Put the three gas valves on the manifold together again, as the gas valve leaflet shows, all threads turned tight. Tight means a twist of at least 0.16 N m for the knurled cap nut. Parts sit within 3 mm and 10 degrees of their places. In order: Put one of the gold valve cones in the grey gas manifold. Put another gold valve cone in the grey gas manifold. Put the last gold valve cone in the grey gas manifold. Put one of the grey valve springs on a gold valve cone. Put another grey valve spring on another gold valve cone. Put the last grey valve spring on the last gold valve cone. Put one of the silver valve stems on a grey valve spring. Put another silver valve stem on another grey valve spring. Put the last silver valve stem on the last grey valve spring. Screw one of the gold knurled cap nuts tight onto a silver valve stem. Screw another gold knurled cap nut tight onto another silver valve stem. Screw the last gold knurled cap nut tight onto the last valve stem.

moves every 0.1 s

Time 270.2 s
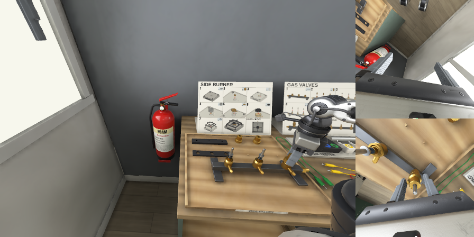C532 R604592326500600500559500581044e620519258 L428497305500600500412500453110e428473240 E471532

R500501500500448500500e501505499
R500501500500448500500
R500501500500448500500
R500501500500449500500
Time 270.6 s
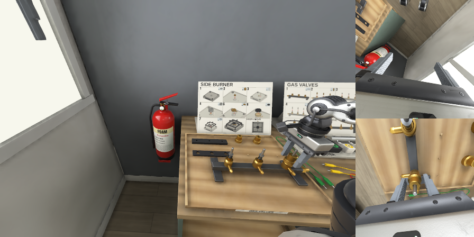C532 R604593326500600500484500599044e620520258 L428497305500600500412500453110e428473240 E471532

R500501500500449500500e501504499
R500501500500448500500
R500501500500450500500
R500502500500462500500
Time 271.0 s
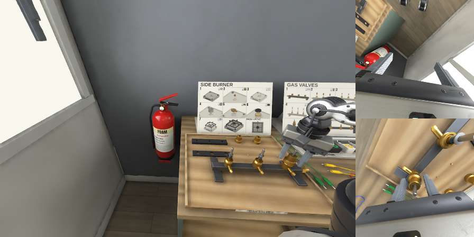C532 R604593326500600500419500559044e620521258 L428498305500600500412500453110e428473239 E471532

R500502500500476500500e500503501
R500501500500488500500
R500500500
hold
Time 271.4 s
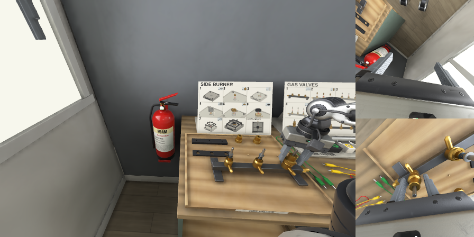C532 R604594326500600500408500539044e620522258 L428497305500600500412500453110e428473240 E471532

R500500500500500500480
hold
hold
hold
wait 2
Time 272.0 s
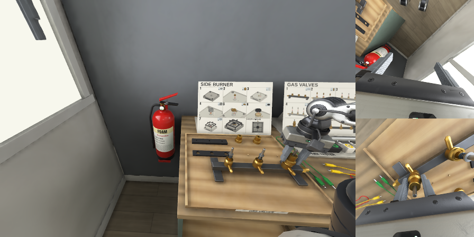C532 R604594326500600500408500539033e620522258 L428497305500600500412500453110e428473240 E471532

R500500500500522500500
R500500500500543500500e500499500
R500500500500550500500
R500500500500551500500
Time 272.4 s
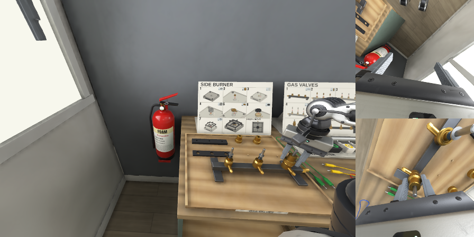C532 R604594326500600500439500579033e620521258 L428498305500600500412500453110e428473240 E471532

R500500500500551500500e500499500
R500500500500551500500
R500500500500551500500
R500500500500551500500e500500500
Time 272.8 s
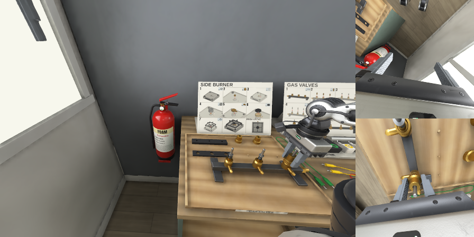C532 R604594326500600500512500599033e620520259 L428498305500600500412500453110e428473239 E471532

R500500500500551500500
R500500500500550500500
R500500500500550500500
R500500500500551500500e500499500
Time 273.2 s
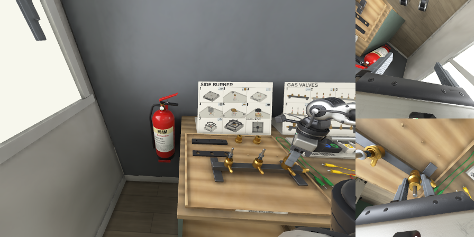C532 R604594326500600500578500563033e620519259 L428498305500600500412500453110e428473239 E471532

R500500500500551500500
R499500500500551500500
R499500500500551500500
R499500500500551500500e500499499
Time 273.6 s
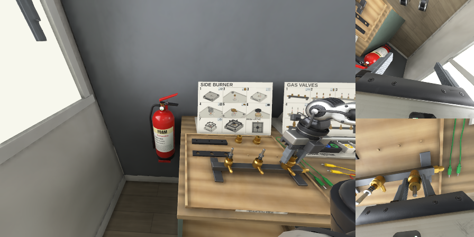C532 R604594326500600500599500490033e619518259 L428498305500600500412500453110e427473239 E471532

R500500500500551500500
R499500500500550500500
R499500500500550500500
R499500500500550500500e500499499
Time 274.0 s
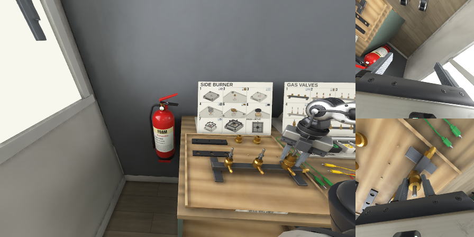C532 R604594326500600500564500424033e619516260 L428498305500600500412500453110e428473239 E471532

R499500500500546500500
R499500500500542500500
R499500500500541500500
R500500500500540500500e500499500
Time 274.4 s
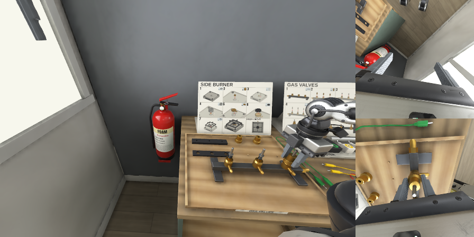C532 R604594326500600500504500400033e619515260 L428497305500600500412500453110e428473240 E471532

R501501500500539500500
R501501500500540500500
R500500500500541500500
R500500500500539500500e500500500
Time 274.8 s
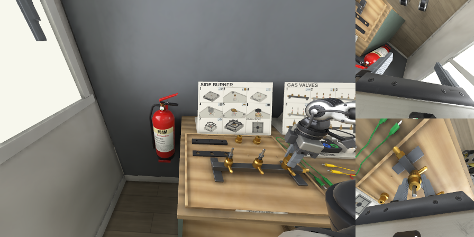C532 R604594326500600500447500415033e618514260 L428498305500600500412500453110e428473239 E471532

R500500499500531500500
R500500499500523500500
R500500499500514500500
hold
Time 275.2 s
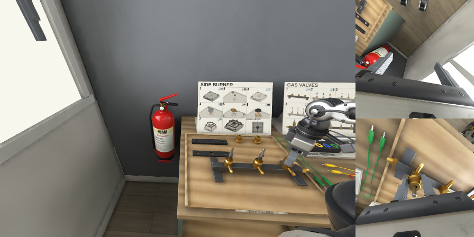C532 R604594326500600500422500437034e618514260 L427498305500600500412500453110e428473239 E471532

hold
R500500500500500500513
hold
hold
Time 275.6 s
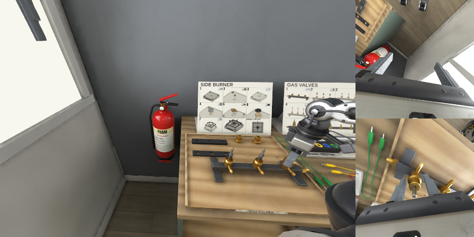C532 R604594326500600500421500439046e618514260 L428498305500600500412500453110e428473239 E471532

hold
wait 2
R500493500
R500483500500498500500
R500471502500489500500
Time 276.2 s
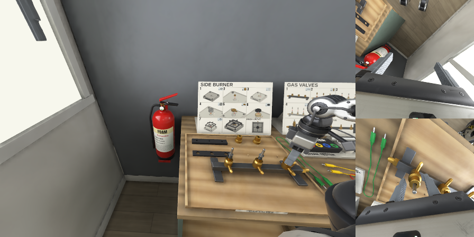C532 R604591326500600500422500438046e618513259 L428498305500600500412500453110e428473239 E471532

R499462505500478500500
R500459509500469500500
R500462514500463500500e501507509
R499472521500460500500e501512519
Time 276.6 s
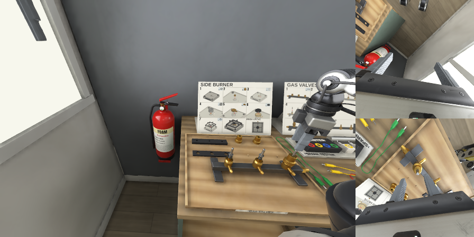C532 R604573330500600500456500410046e618514260 L428498305500600500412500453110e428473240 E471532

R499484528500460500495
R499499536499460500500
R499511541500460500500
R499523542500460500500
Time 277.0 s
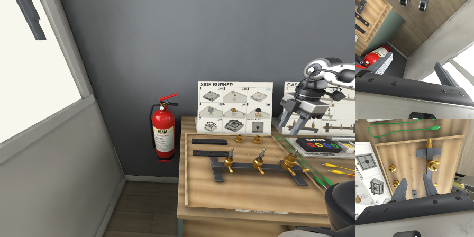C532 R604571345499600500516500401041e617520275 L428497305500600500412500453110e428473240 E471532

R499531541501459499500
R499536539501459499500
R499537536501460500500
R499537532501460500500
